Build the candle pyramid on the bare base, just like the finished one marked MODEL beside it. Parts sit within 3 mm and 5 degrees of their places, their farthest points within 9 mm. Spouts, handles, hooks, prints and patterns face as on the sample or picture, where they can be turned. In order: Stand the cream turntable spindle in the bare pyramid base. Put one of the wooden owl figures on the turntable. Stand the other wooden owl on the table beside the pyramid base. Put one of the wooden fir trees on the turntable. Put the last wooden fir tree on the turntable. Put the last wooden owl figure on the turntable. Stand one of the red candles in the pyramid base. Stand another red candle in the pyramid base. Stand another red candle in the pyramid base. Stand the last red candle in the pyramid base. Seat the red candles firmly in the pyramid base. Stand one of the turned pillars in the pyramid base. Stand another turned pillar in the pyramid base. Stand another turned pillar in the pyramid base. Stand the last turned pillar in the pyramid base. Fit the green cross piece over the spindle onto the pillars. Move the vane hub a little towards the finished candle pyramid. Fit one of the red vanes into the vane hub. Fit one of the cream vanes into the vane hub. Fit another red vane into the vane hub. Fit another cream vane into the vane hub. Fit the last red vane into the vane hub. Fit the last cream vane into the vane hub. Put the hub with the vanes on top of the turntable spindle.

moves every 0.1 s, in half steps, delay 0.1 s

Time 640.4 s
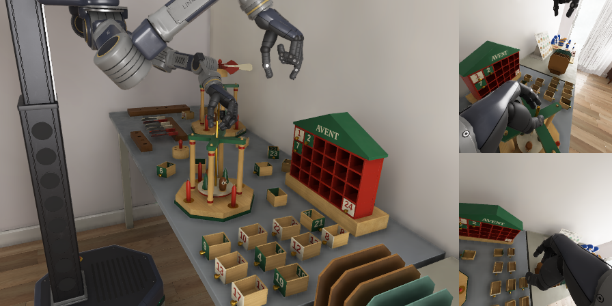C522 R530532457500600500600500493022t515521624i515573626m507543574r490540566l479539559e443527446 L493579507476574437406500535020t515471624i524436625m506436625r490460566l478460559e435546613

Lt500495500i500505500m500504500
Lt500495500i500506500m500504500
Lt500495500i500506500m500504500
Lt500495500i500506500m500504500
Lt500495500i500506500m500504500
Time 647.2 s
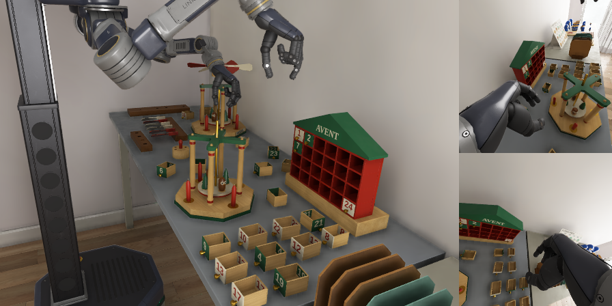C522 R530532457500600500600500493022t515521624i515573626m507543574r490540566l479539559e443527446 L495574558485589457406500534033t514477624i524429625m507430625r490460566l478461560e426541647

L453500587516496495500e449496560
L451506586516496495500e448496554
L448520580516496495500e442502552
L444534572516496495500e440510544
L442550556516494495500e443516532
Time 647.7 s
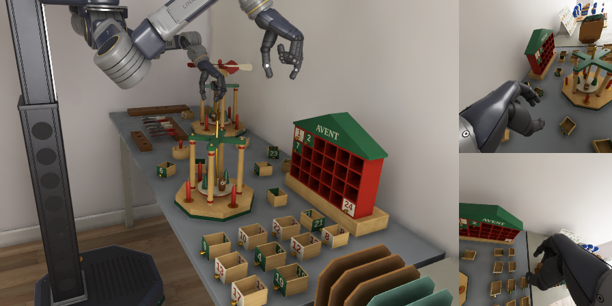C522 R530532457500600500600500493022t515521624i515573626m507543574r490540566l479539559e443527446 L483576582492595471404501529033t514477624i524429625m507430625r490460566l478461560e411541664

L441566540516494497500
L444576528516496497500
L446582520516496497500
L447584516516496497500
L447582514516496495500e456538495
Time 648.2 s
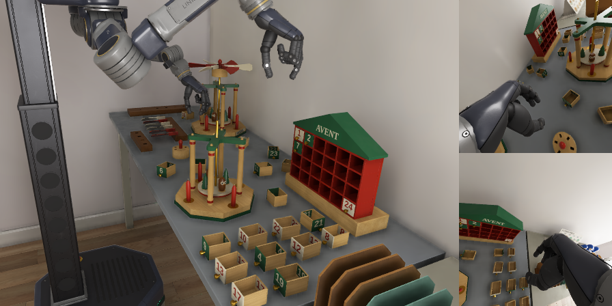C522 R530532457500600500600500493022t515521624i515573626m507543574r490540566l479539559e443527446 L468595593496599485403500525033t514477624i524429625m507430625r490460566l478461560e395549670

L449580514514496495500e456536493
L453576514514496497500e457536491
L463558511512496499500e469528492
L473538508508498499500
L486520503
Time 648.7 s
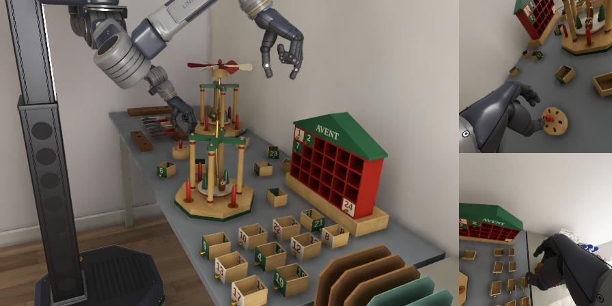C522 R530532457500600500600500493022t515521624i515573626m507543574r490540566l479539559e443527447 L455616597500600498402500521033t514477624i524429625m507430625r490460566l478461560e383559667

L494506502
hold
hold
L498516500t501497500i500504500m500503500
L498532500502498500500t501494500i499502500m499502500
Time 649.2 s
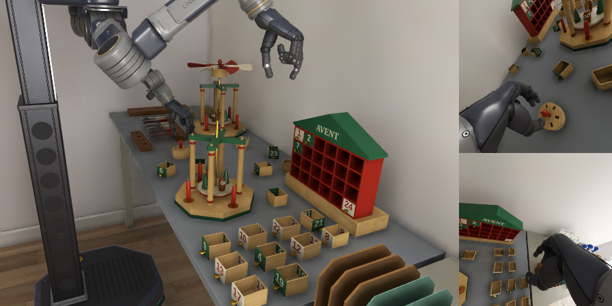C522 R530532457500600500600500493022t515521624i515573626m507543574r490540566l479539559e443527447 L454619597500600500402500521032t514477624i524429625m507430625r490460566l478461560e381561667

L498534502t500497500i500503500m500503500
L498528500t500496499i500502499
L496516500t500498500i500503500m500503500
L496506502t500496500i500504500m500505500
hold
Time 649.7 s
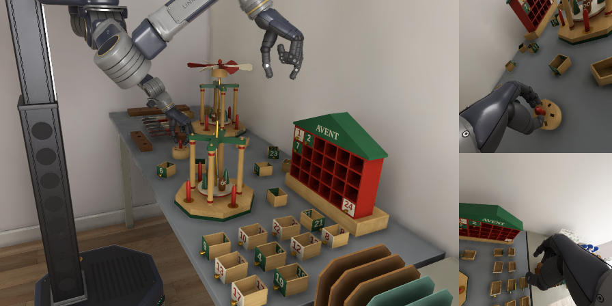C522 R530532457500600500600500493022t515521624i515573626m507543574r490540566l479539559e443527447 L454626597500600501402500520022t515471624i524434625m506434625r490460566l478461560e380564665

Lt500496500i500505500m500505500
Lt500496500i500505500m500505500
Lt500496500i500505500m500505500
Lt500498500i500505500m500505500
Lt500498499i500501499m500501499
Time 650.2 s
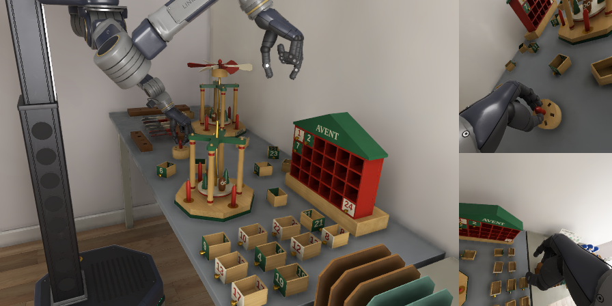C522 R530532457500600500600500493022t515521624i515573626m507543574r490540566l479539559e443527447 L453626597500600501402500520012t515467625i524440626m507441626r490460566l478461560e380564665

Lt501492497i499503498m500502498r500500498l501500498
Lt501486496i499504498m499504498r500500497
L498496500t501487496m499505498l501500497
L498484500i499506499r500500497
L498470500i498507498m500506498r500500497l501500497
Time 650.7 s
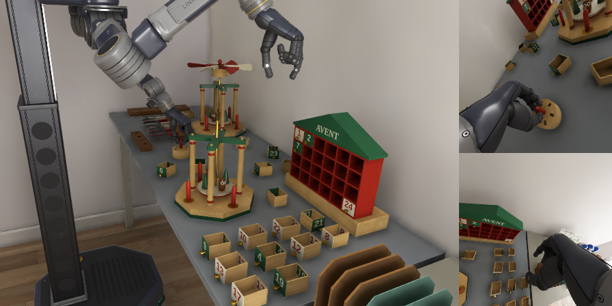C522 R530532457500600500600500493022t515521624i515573626m507543574r490540566l479539559e443527447 L453626597500600501402500520009t515465624i524440625m506442625r490460563l479461557e380564665

L498466502i498508498
L498470502i498508497r500500497l500500498
L498482502l500500498
L498492500
Lr500499498l500499498
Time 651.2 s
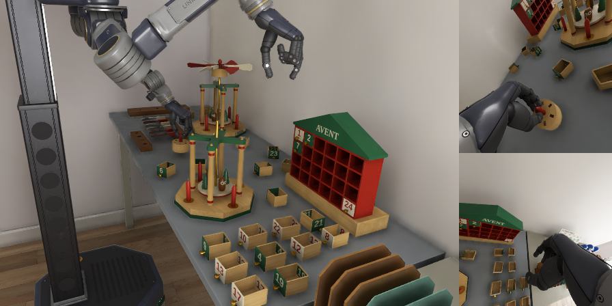C522 R530532457500600500600500493022t515521624i515573626m507543574r490540566l479539559e443527447 L454619597500600501402500520009t515465624i524440625m506443625r490460559l479461554e381562666

hold
hold
Lr500499499l500499499
hold
L498500500
Lr499499499l500499499
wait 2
L511500519498496498500e499490508
L523500536498492496500
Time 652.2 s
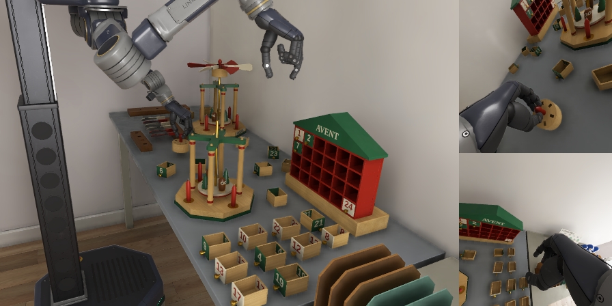C522 R530532457500600500600500493022t515521624i515573626m507543574r490540566l479539559e443527447 L454619597500600501402500520009t515465624i524440625m506443625r490458556l478458551e381562666

L534504551498490494500
L538508555498490494500
L529514542498492496500
L516520525
L507512511500498498500
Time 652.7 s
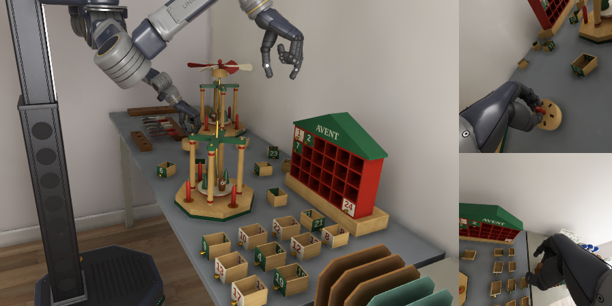C522 R530532457500600500600500493022t515521624i515573626m507543574r490540566l479539559e443527447 L462621609504600499401504512009t515465624i524440625m506443625r490458556l478458551e379560668

hold
L496498500
hold
L498502502
L498512502
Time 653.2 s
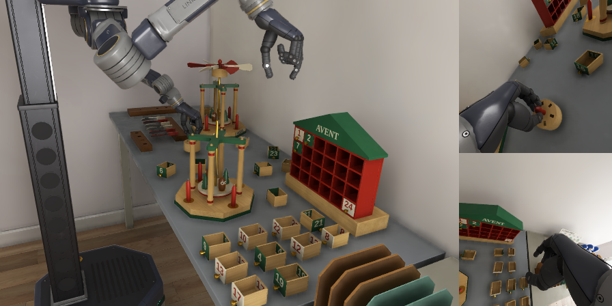C522 R530532457500600500600500493022t515521624i515573626m507543574r490540566l479539559e443527446 L464623610504600499401504511009t515465624i524440625m506443625r490458556l478458551e379561668

L496520500500500498500
L496514500
Lt501492498i499506498m500504498r500499500
Lt500497499i500502499m500501499
Lt500501500i500499500m500499500r500501500
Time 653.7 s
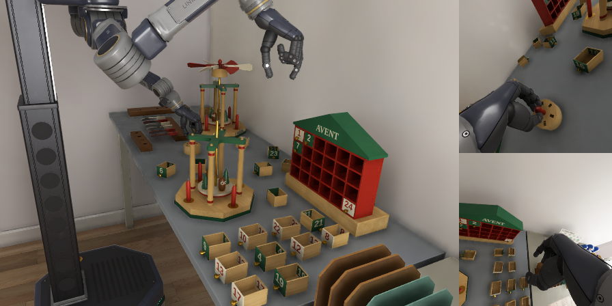C522 R530532457500600500600500493022t515521624i515573626m507543574r490540566l479539559e443527447 L463626610505600499401505511009t515465624i524440625m506443625r490458556l478458551e378562667

Lt500502500i500498500m500498500r500501500
Lt500503500i500497500m500497500
Lt500503500i500497500m500496500
hold
Lm500496500r500500503l500502504
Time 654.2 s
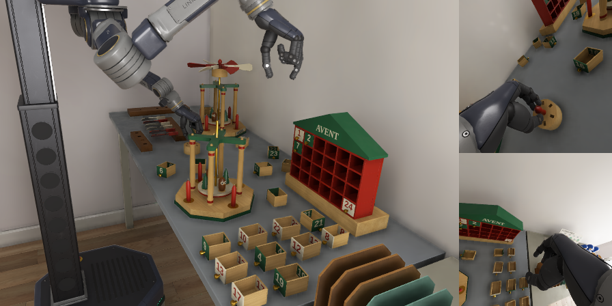C522 R530532457500600500600500493022t515521624i515573626m507543574r490540566l479539559e443527447 L463626610505600499401505511016t515469624i524437625m506439625r490458556l478458551e378562667

L498496502t500504500i500497500m500495500r500501504l500501503
L498480502t500507500i500494500m500492500r500501508l501502506
L496464502l501500503e509482513
L494462500l500500503e511480513
L496468500r500500502l500500502
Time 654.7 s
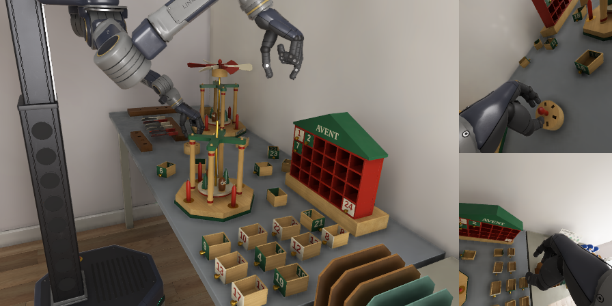C522 R530532457500600500600500493022t515521624i515573626m507543574r490540566l479539559e443527447 L463622610505600499401505511030t514475624i524431625m506430625r490460564l478460556e378560668

L498482502
L498494502r500500501
Ll501500501
hold
L498494500t501497500i500504500m500504500l501501501
L498472502500504500500t501496500i500505500l500501501
